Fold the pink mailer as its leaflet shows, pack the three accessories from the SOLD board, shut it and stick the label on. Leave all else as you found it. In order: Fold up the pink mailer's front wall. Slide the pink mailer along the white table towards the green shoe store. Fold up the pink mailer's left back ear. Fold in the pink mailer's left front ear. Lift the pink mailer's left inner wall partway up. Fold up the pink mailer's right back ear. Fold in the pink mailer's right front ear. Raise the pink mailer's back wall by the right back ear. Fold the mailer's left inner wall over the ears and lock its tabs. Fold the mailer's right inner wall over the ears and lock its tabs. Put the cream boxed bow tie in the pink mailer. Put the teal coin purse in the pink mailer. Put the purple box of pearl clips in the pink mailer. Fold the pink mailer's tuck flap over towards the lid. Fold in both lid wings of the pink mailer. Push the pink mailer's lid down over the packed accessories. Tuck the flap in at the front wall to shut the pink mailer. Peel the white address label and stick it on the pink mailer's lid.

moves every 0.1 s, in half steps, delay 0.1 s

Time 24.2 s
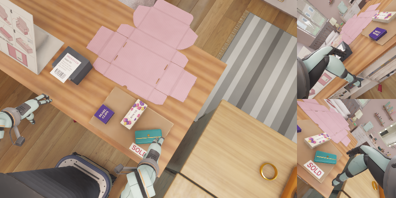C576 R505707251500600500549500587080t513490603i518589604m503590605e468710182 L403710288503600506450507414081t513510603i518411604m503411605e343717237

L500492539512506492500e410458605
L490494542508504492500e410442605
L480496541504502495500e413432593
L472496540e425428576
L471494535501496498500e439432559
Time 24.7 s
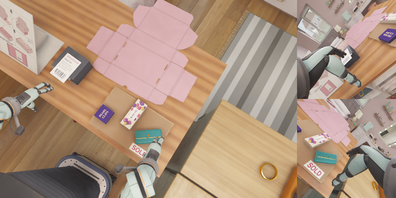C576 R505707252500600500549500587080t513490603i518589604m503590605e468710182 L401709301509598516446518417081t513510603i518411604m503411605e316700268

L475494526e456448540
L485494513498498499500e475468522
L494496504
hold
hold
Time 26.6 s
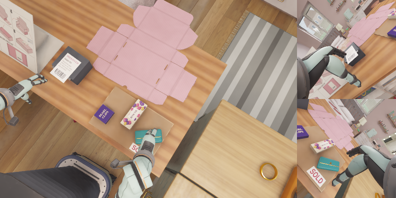C576 R495706266500600502526498597080t513490603i518589604m503590605e470706191 L397708306509598515449518416081t513510603i518411604m503411605e310693273

R309478661513396490500e514434598 L498498499
R303484641513396486500e508422602
R323496610512408483500e503416593
R360506581511424481500e500416581
R406510559511444481500e496422564
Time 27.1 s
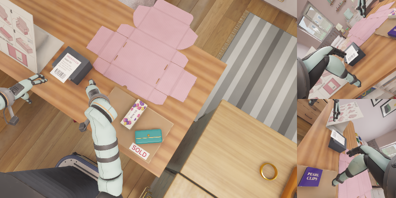C576 R447704305507599513439494579080t513490603i518589604m503590605e472684217 L397708306509598515449518416081t513510603i518411604m503411605e310693273

R448508543512462483500e493438545
R477502527509478489500e495460526
R493500510504490495500e499482513
R498498499
hold
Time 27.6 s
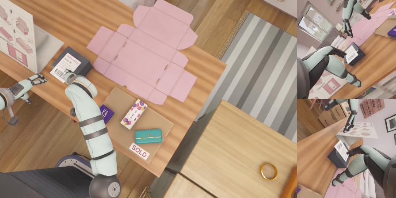C576 R437706314515597521421499561080t513490603i518589604m503590605e471675224 L397708306509598515448518416081t513510603i518411604m503411605e310693273

R501496498
hold
B503498500
B510493499
B520485498
B530478497
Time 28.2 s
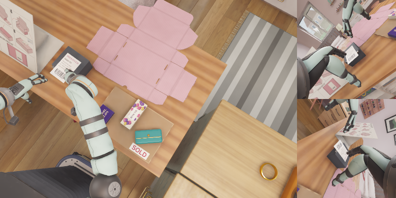C576 R438705315515597521421499561080t513490603i518589604m503590605e473675225 L398708307510598515449518416081t513510603i518411604m503411605e312693274

B538473497
B545469496
R504500502 B549465496
B550464496
B550464495
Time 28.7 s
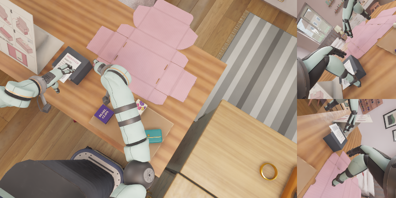C576 R469706327515597521422498562080t513490603i518589604m503590605e504675237 L429709320509598515447518417081t513510603i518411604m503411605e344693290

B548465495
B544469496
B538474497
B530479497
B520485498
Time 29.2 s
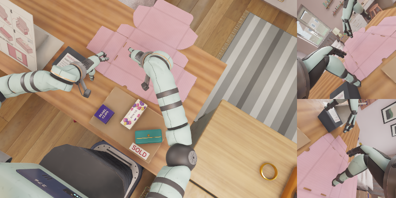C576 R496706338515597521423498563080t513490603i518589604m503590605e527675246 L456708331509598515446518418081t513510603i518411604m503411605e367693300

B510493499
hold
hold
hold
hold
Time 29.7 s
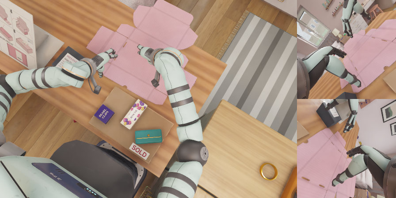C576 R501705339515597521423499564080t513490603i518589604m503590605e533675248 L461708333510598515446518418081t513510603i518411604m503411605e374693303

hold
hold
hold
hold
hold
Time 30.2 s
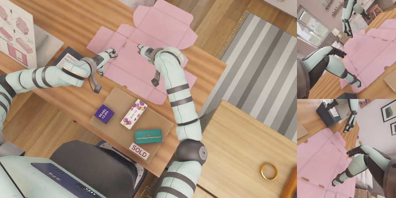C576 R502706340515597521423498564080t513490603i518589604m503590605e533675249 L462708334510598515446518418081t513510603i518411604m503411605e374693304

hold
R501502498 L501502498e503512497
R503516499e501516503 L503516499e509534489
R501532498e505532504 L503532499e514556484
R501544498e507544503 L501544498e512568481
